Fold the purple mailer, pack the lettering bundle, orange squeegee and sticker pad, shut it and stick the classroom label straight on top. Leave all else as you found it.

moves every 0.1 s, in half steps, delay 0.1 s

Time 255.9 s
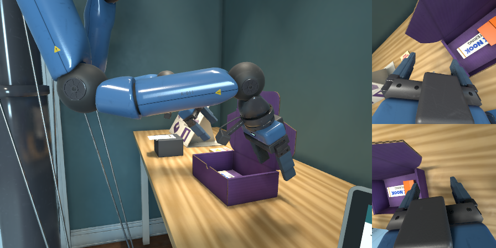C509 R553550395541586529536514408080e449502376 L522542474566573515467547418091e407503492

R487500477500508500500 L511500485500510500500 B503488524
R485500476500510500500 L511498485500510500500 B503488524
R485500476500510500500 L513500487500508500500 B502488524
R488500476500510500500 L513500487500508500500 B502488524
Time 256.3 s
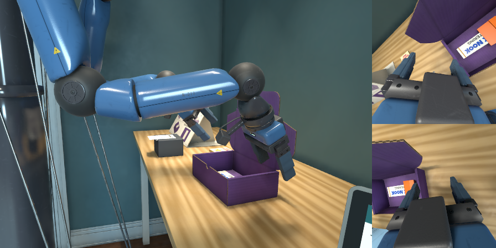C509 R553550395541586529536514408080e450504373 L522542474566573515467547418091e405504486

R485500476500510500500 L511498485500510500500 B502488524
R485498476500510500500 L511498485500510500500 B502488524
R485500476500510500500 L511500485500510500500 B502488524
R485500476500508500500 L511500485500510500500 B503488524
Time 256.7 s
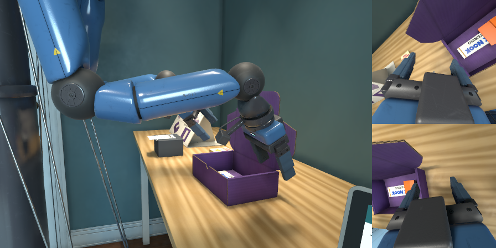C509 R553550395541586529536514408080e450505370 L521542474566573515467547418091e404505479

R487500477500508500500 L513500487500510500500 B503488524
R488500476498510501500 L513500487500510500500 B503488524
R487500477498510501500 L513500487500508500500 B502489523
R487500477500510500500 L510500487499508498500 B502489523
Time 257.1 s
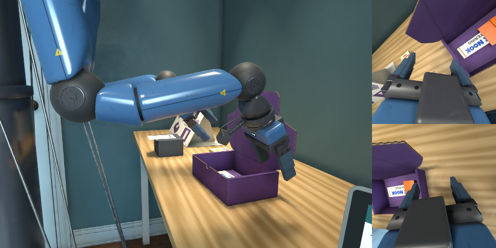C509 R554550396541587529536514408080e451506367 L522542474566573515467547418091e403505473

R485500479500508500500 L510498487499510498500 B502489523
R487498477500508500500 L508498488500510500500 B502489522
R488500479500508500500 L511500488498508501500 B502490521
R489500480500508500500 L511500488500508500500 B502490520
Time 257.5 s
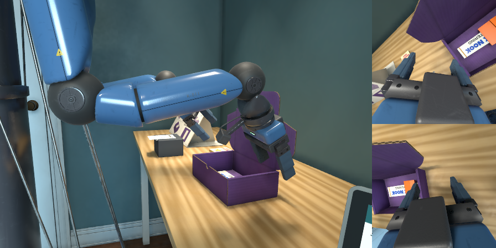C509 R553550396540587529536514408080e451506364 L521542474567573515467547418091e402505468

R489500480500508500500 L511500488500508500500 B502490520
R489500480500508500500 L510500490500508500500 B502490519
R490498482499508498500 L508498491500506500500 B502491518
R490500482500506500500 L507498489500506500500 B501492517
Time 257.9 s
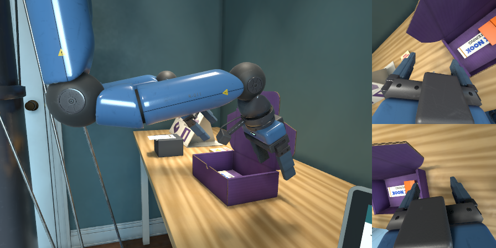C509 R554550396541587529536514408080e452507361 L521542474566573515467547418091e403506463

R489500483500506500500 L508500491500506500500 B501492517
R491498486500506500500 L508500491500506500500 B501492516
R491500486500506500500 L508500491500506500500 B502493514
R491502486500506500500 L506500492500506500500 B502494513
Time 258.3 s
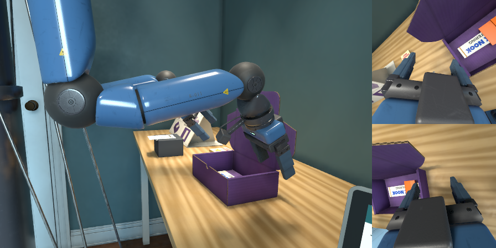C509 R553550396541587529537514408080e453507359 L521542475566573515468547418091e403506460

R493500488 L506500495500506500500 B501494512
R495498491500504500500 L506500495 B501494511
R494500489500504500500 L503498495500504500500 B501495510
R495500491500504500500 L503498495 B501496509
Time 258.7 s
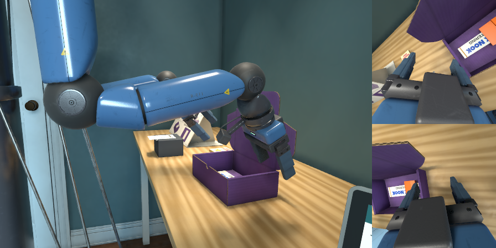C509 R554550397541586529537514408080e453507357 L521542475566573515467547418091e403506457

R496500493 L505500496500502500500 B500497507
R496498495500502500500 L503500497500502500500 B500497506
R496498495 B500498505
L500498497500502500500 B501498503
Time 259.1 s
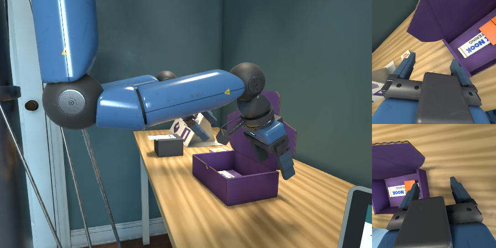C509 R553550397541587530537514408080e453507356 L521542475566573516468547418091e403506455

R499500498500502500500 B501499502
hold
hold
hold
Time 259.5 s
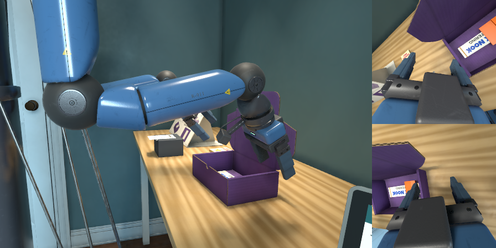C509 R554550397541587529537514408080e454507356 L521542475566573515467547418091e403506455

hold
L505506519495490504503
L512514542492480509500
L520522569486470514500
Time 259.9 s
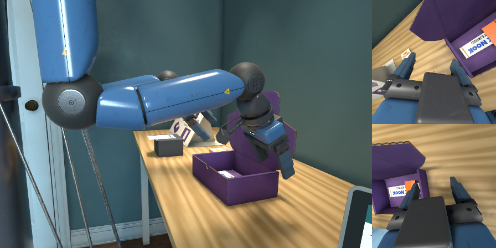C509 R553550397541586529537514408080e454507356 L522543478564575517471544415091e405506455

L526528588480460517500
L528530596477454516500
L528530596476452518500
L528530596473452514500
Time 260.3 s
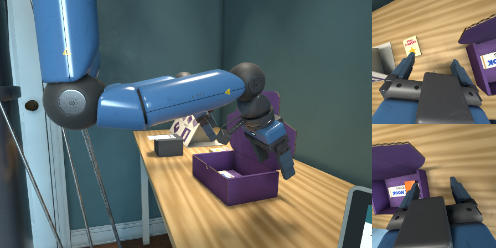C509 R554550397541587529537514408080e454507356 L528549497548585522494528404094e421507458

L528530596473454512500
L528528594474454509500
L529524585475458508500
L521518566481468505500
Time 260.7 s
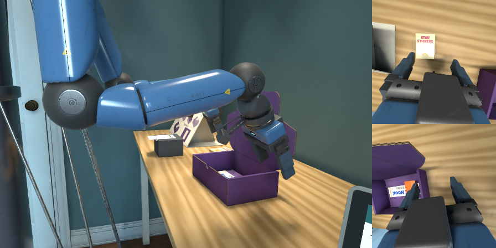C509 R554550397541587529537514408080e454507356 L534556518533593517528508404094e441502470

L513512544486478501500
L505506522493488501500
hold
hold
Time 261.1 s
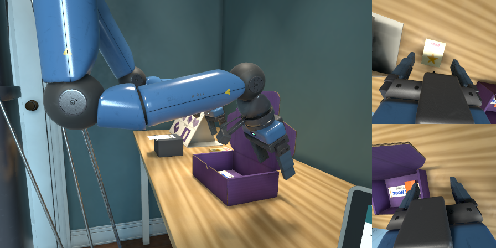C509 R554550397541587529537514408080e454507356 L537559527529595513541500409094e451497478

hold
hold
hold
L508526504500504500500
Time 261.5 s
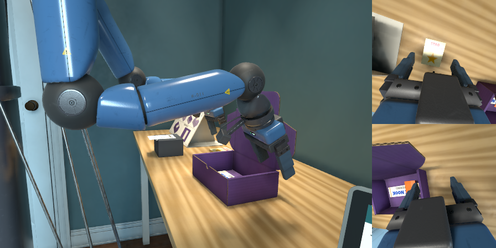C509 R554550397541587529537514408080e454507356 L537558526529595513541500409094e451497478

L512550505500506500500
L512554505500506500500
L509552505500506500500
L504548502
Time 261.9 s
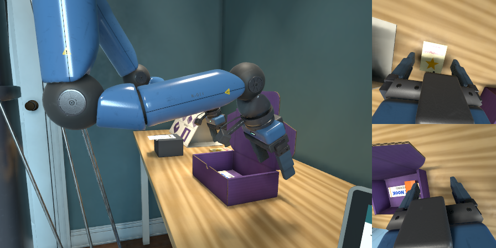C509 R554550397541587529537514408080e454507356 L539568528530595512537500407094e454495480

L500538500
L499522498
hold
hold
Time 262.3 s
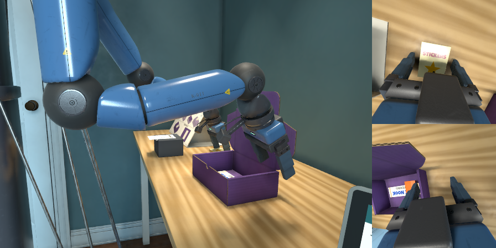C509 R554550397541587529537514408080e454507356 L539576528530595512536500407094e457493482

L497500500500500500472
hold
L497500500
hold
hold
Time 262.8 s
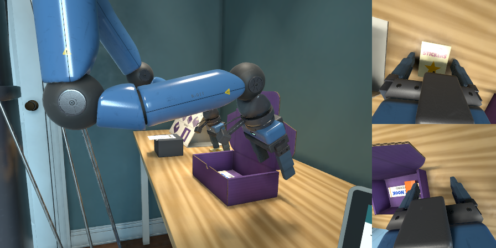C509 R554550397541587529537514408080e454507356 L539576528530595512536500407094e457493482

hold
hold
L500496500
L500482500
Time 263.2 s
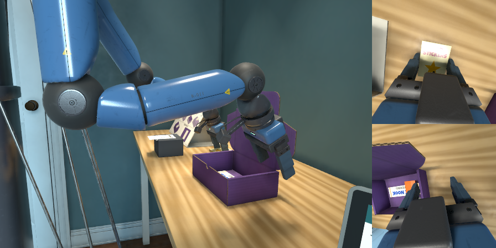C509 R554550397541587529537514408080e454507356 L539576528530595512536500407069e457493482

L500464500
L500438500
L497418497500502500500
L488414482500510500500
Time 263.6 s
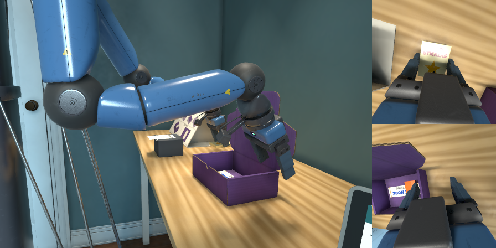C509 R554550397541587529537514408080e454507356 L539565528530595512536500407069e454495480

L473426460500522500500
L453456430500538500500
L438482403500550500500
L435494390500556500500
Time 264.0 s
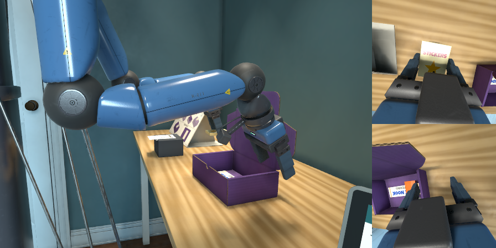C509 R554550397541587529537514408080e454507356 L531552516532595505516500401069e445500474

L437494386498558501500
L446492381498558501500
L455486379498560501500
L468482376498562501500
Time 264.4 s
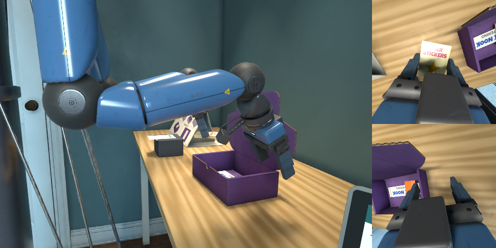C509 R554550397541587529537514408080e454507356 L519550491531595492473501404069e430506464

L484480376497564500500
L508484374497568500500
L530494379498568501500
L552514393498566501500
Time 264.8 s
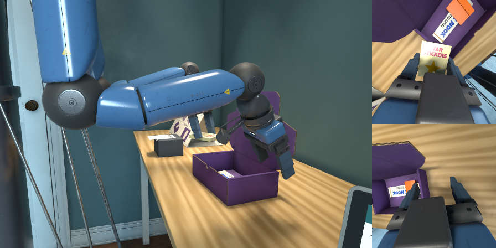C509 R553550397541586529537514408080e454507356 L517546464523595478431500428069e426506460

L562530408499560498500
L556534433499544498500
L541528456500530500500
L521516478500516500500
